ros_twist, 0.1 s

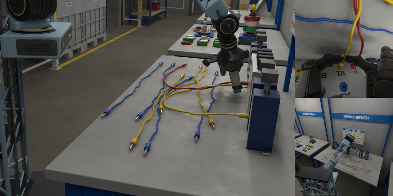R 825 -105 875, 32 23 -92, 8 96 27, 6, tips 0 -17 157, 30 113 167, 0 13 159, -30 115 165. Base. Camera 368 -1426 1293, 9 94 -33, 100 -8 4

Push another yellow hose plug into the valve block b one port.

twist: {linear: {x: 0.018, y: -0.009, z: 0.000}, angular: {x: 0.00, y: 0.00, z: 0.00}}
gripper: {position: 0.000}
thumb: {thumb_x: 0.000, thumb_y: 0.000, thumb_z: 0.000}
index: {index_x: 0.000, index_y: -0.028, index_z: 0.015}
middle: {middle_x: 0.000, middle_y: 0.000, middle_z: 0.000}
ring: {ring_x: 0.000, ring_y: -0.024, ring_z: 0.012}
cmd_vel: {linear: {x: 0.000, y: 0.000}, angular: {z: 0.00}}
